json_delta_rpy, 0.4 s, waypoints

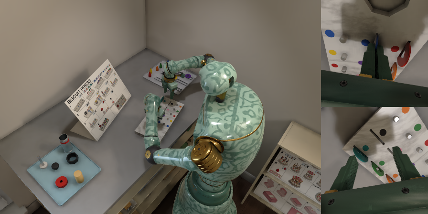R 389 -294 105, 1 0 -100, -78 63 0, 60. L 406 -116 50, -4 -26 -97, 99 -15 0, 2. Base. Camera 86 825 1215, 21 -65 -73, -95 -32 2

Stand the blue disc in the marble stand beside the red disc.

{"right": {"position": {"x": -0.1, "y": 0.1, "z": 0.3}, "rotation": {"roll": -0.2, "pitch": 0.5, "yaw": 0.0}, "grip": 0.50}, "left": {"position": {"x": 0.5, "y": -0.1, "z": -1.5}, "rotation": {"roll": -0.1, "pitch": 0.0, "yaw": 0.0}, "grip": 0.24}, "base": {"forward": 0.0, "left": -0.1, "turn_left": 0.0}}
